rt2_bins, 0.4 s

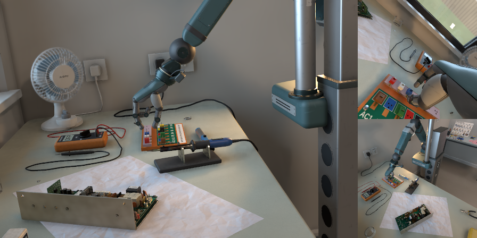R 110 586 54, -4 3 -100, 17 99 3, 12, tips 15 28 124, 15 66 126, 6 44 74. Base. Camera -1140 653 417, 95 -12 -27, -15 -98 -9

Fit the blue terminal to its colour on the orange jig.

0 129 133 116 128 128 128 225 128 128 128 128 128 128 128 128 128 128 128 128
